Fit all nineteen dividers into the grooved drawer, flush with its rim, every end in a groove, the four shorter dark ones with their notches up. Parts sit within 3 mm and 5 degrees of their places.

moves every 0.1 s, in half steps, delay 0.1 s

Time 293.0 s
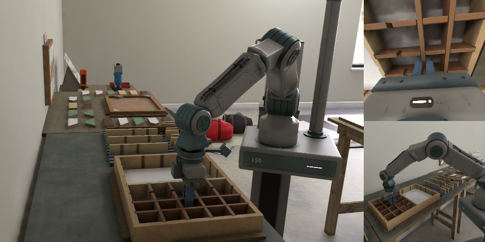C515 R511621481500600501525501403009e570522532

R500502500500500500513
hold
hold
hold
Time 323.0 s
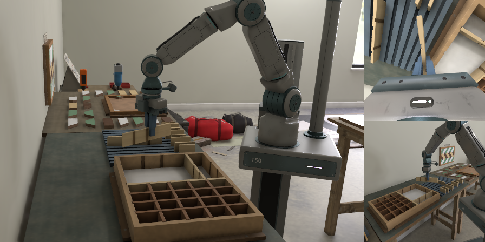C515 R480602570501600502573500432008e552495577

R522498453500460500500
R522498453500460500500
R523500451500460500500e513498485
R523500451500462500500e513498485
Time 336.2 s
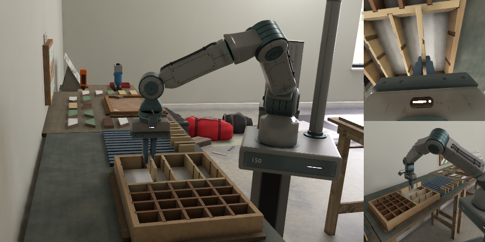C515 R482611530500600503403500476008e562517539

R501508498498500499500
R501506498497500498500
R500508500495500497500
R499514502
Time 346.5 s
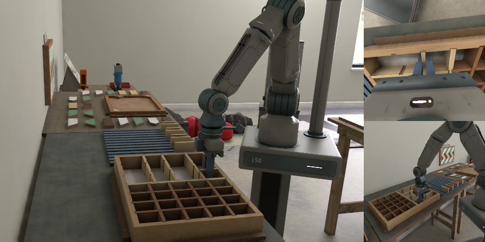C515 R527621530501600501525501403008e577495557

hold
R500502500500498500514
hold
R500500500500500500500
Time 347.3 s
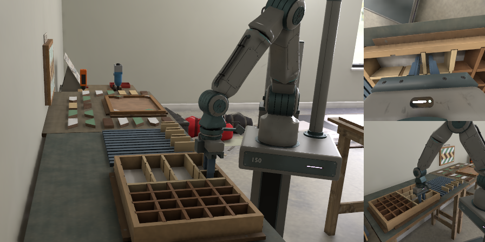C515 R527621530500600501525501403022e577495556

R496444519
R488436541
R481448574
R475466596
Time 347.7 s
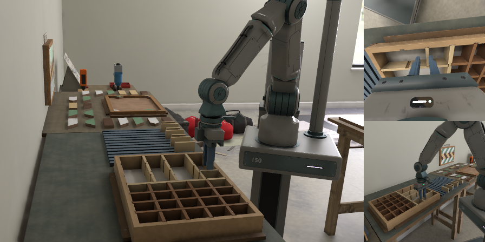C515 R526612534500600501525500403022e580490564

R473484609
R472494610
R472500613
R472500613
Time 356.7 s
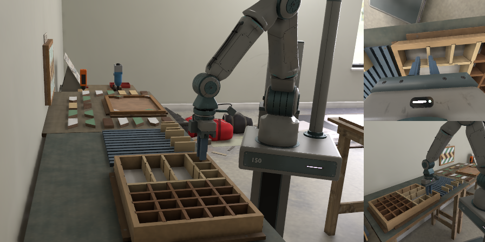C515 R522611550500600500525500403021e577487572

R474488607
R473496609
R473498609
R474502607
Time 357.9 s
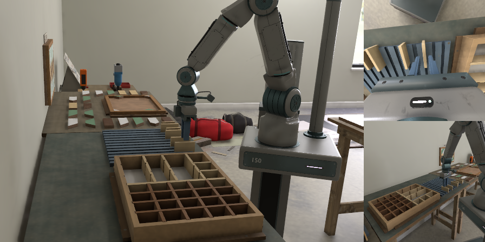C515 R510613598501600500525500403021e564486587

hold
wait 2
R499512497500498500500
R499526497
R501534498
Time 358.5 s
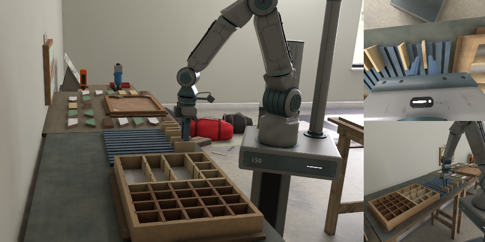C515 R510614598500600500525500403021e563487586

R500534500
R500528500
R500522500
R500512500
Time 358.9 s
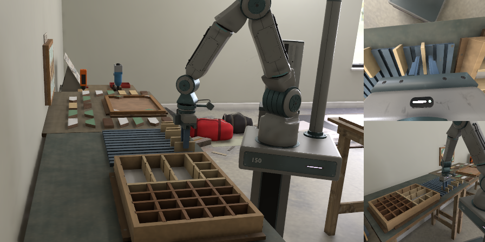C515 R510621598501600500526500403021e557490585

hold
hold
R500500500500500500479
hold
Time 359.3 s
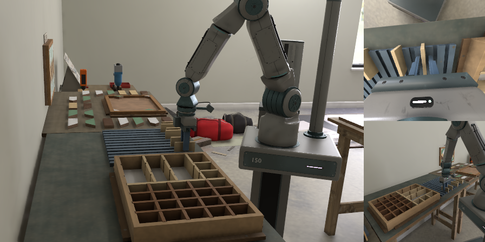C515 R510622598501600500526500403021e556490584

hold
hold
R500498500
R500482500
R500460500e537482500
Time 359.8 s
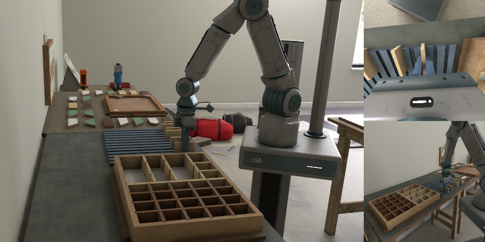C515 R510622598501600500526500403008e556490584

R501434498
R500420491
R499428461
R500448427
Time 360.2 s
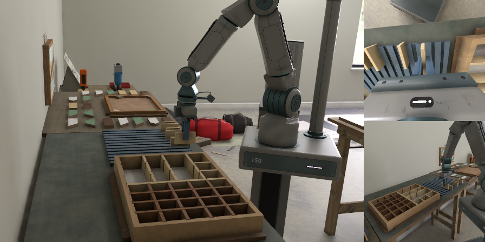C515 R510611597500600500526500403008e566485587

R501470397
R500484387
R500494383
R501498381
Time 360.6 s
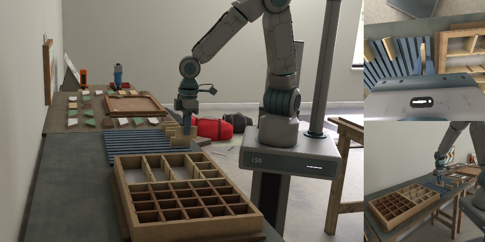C515 R510603580500600501526501403008e574484584

R500500383499498502500
R502500384
R502500384
R500502383
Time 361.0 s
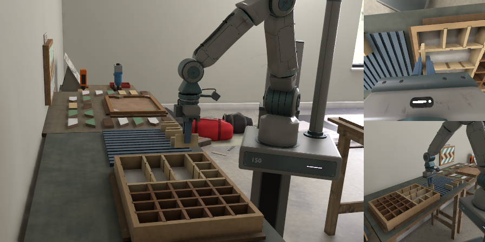C515 R510603556500600501526501404008e574487574

R500504383
R500508387
R502514400e500534440
R502520420
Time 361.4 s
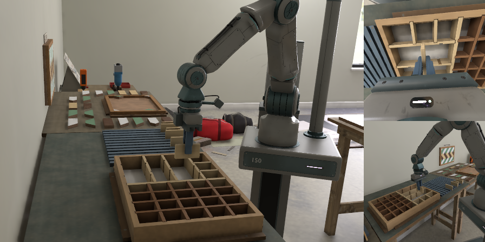C515 R511604532500600501526501404008e574493562

R500524452
R499524481
R499516497
hold
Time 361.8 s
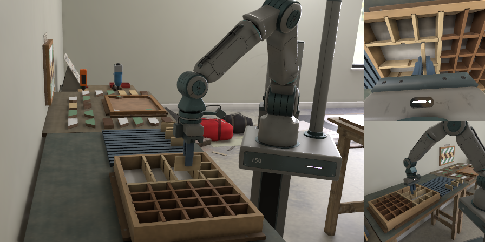C515 R511608521500600501526501404008e574498554

hold
hold
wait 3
R501506503
R501512503501500498500
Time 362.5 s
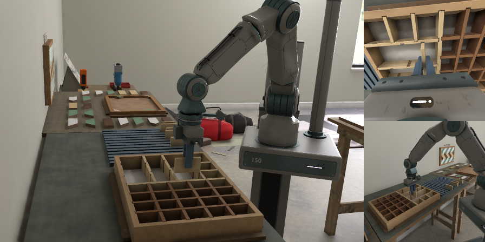C515 R511609521500600501526501404008e573498554

R499516502
R500516500
R500520500
R500524500
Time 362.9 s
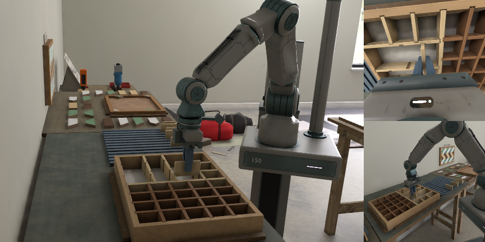C515 R511612521501600501526501404008e572499553

R500530500
R500532500
R500530500
R500524500
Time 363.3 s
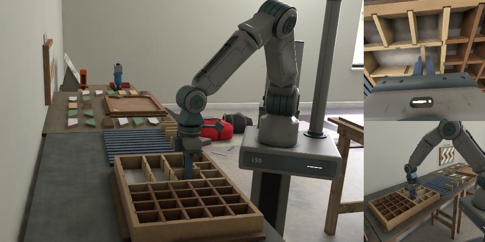C515 R511618521501600501526501404008e570502551

R500518500
R500512500
hold
hold
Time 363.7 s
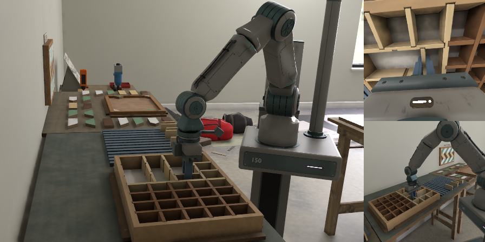C515 R511622521501600501526501404008e569503549

R500500500500500500513
hold
R500500500
hold
R500498500
R500482500
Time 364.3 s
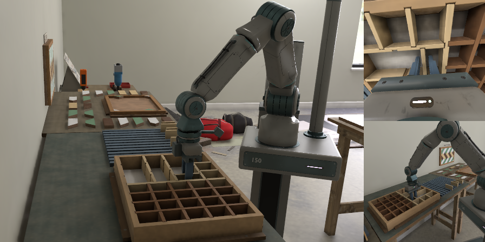C515 R511622521501600501526501404021e569503549

R500462504
R501444519
R498438540
R496448571
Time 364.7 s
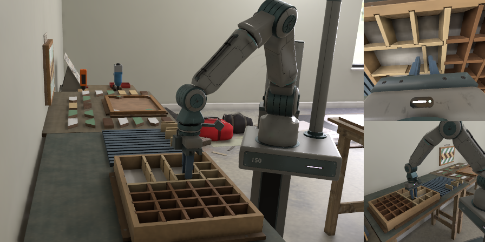C515 R511615523501600501527501404021e571500552

R495466598
R494482612
R495492614500500500500
R495498614
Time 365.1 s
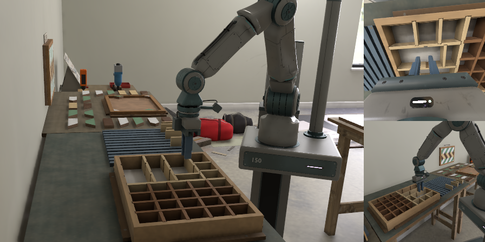C515 R510607540501600501526501404021e572492564

R495500614
R495500614
R495500614
R495500614
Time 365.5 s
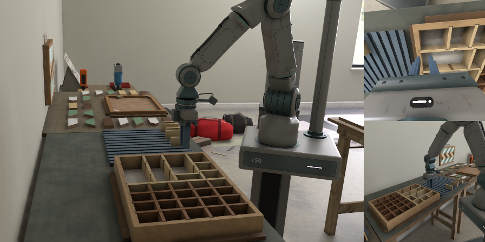C515 R509607563501600500527500404021e571487575

R493500613500502500500
R495500614e488494533
R495500614
R496504613
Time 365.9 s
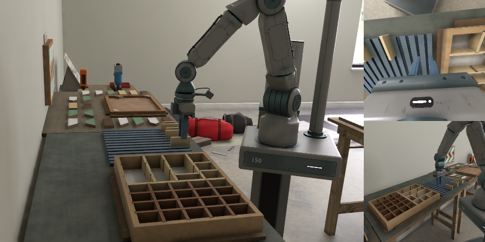C515 R507607587501600500526500403021e568485584

R495510610
R495516594
R496522571
R498526540
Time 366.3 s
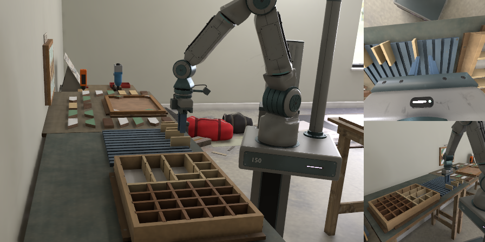C515 R506609608501600500526499403021e563486590

R500526516
R500516500
hold
hold
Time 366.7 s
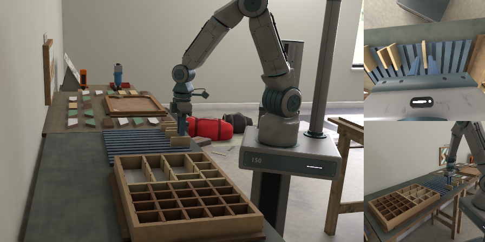C515 R506613613501600500526500403021e558488591

hold
hold
R500512500
R498526499502500501500
R498534499
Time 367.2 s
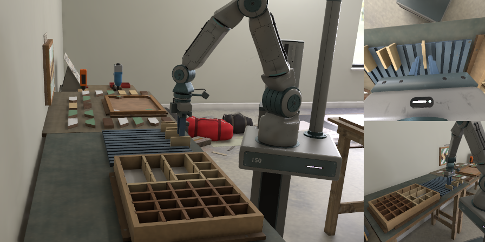C515 R506614613501600500526500403021e557488591

R500532500
R502528501
R500522500
R501512498
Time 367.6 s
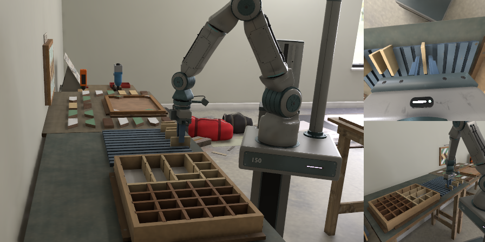C515 R506621613500600501526501403021e552491590

R500506500
hold
hold
hold
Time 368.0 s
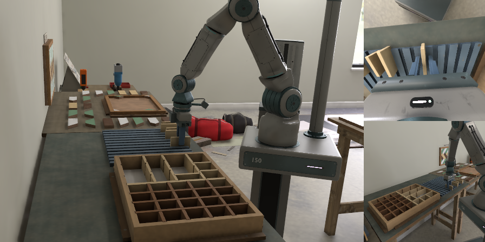C515 R506622613500600501526501403021e551492590

R500498500500500500479
hold
R500500500
hold
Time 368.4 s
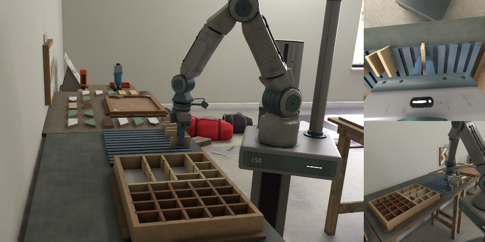C515 R506622613500600501526501403008e551492590

R500490500
R500470500
R501446498
R502424497
R501422478
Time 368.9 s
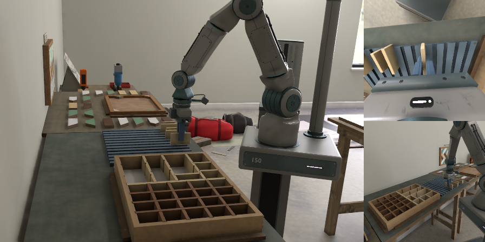C515 R506617613500600501526501403008e555489590

R500438443
R500460408
R502478388
R502490384
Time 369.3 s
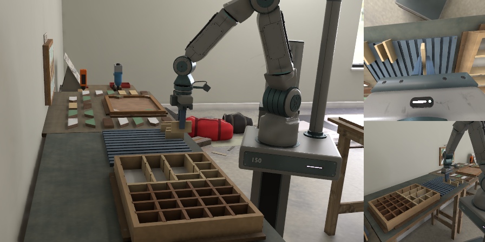C515 R506604603500600501526501403008e568484590

R500496383
R501500381
R501500381
R501500381
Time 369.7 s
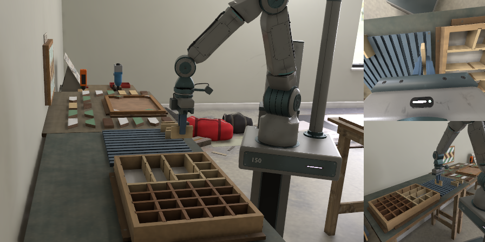C515 R506603579500600501526501403008e571485583

R500500383
R502502384e505520443
R503506382e505524438
R501512390
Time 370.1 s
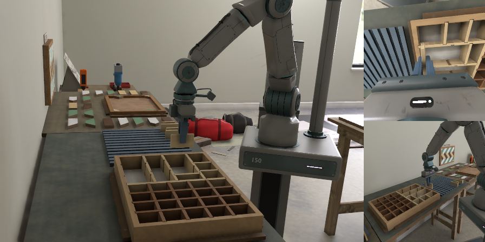C515 R507603555500600502526501403008e572488572

R500518408
R500522436
R501524466
R501520489
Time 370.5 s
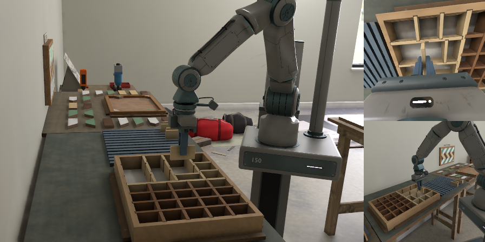C515 R507606536500600502526501403008e571494562

hold
R500502500
hold
hold
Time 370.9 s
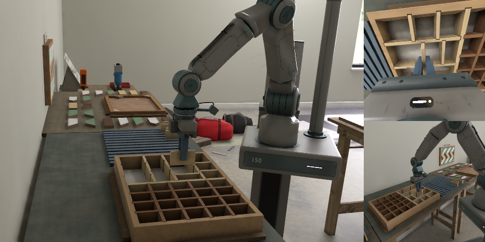C515 R507609535500600501526501403008e571495560

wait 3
R499506502
R501514503498500499500
R501518503
R500516500
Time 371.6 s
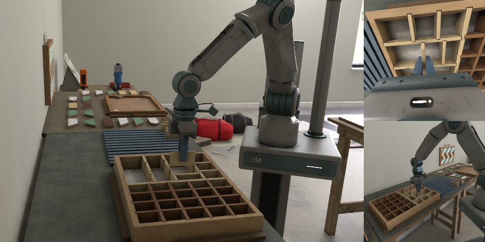C515 R507610535500600501526501403008e570495560

R500518500
R500524500
R500530500
R500532500
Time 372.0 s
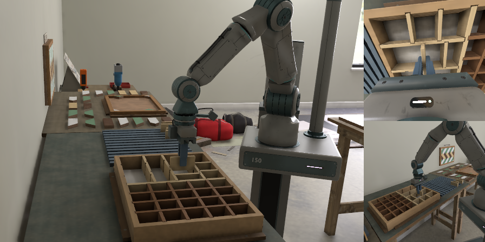C515 R507614535501600501526500403008e568497558

R500530500
R499526502
R500518500
R500512500
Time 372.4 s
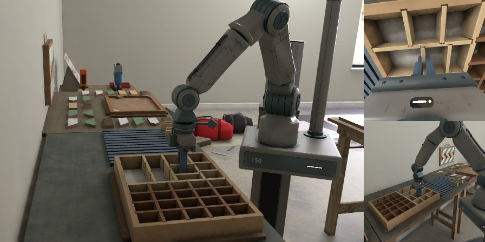C515 R507620535501600500525500403008e566499556

hold
hold
R500502500500500500500
hold
R500502500500500500514
